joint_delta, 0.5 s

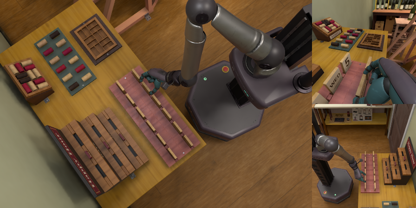R joints 42 57 29 125 31 -58 23, 509 -156 61, 59 12 -80, 21 -98 0, 41, tips 15 9 125, 16 85 125, 6 44 75, -10 40 66, -21 39 60. Torso joints 754. Base. Camera 626 193 1465, -8 -18 -98, -90 43 0

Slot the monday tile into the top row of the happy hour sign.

R501490502504506506498479t500518499i501481499m500500497r500500497l501500497
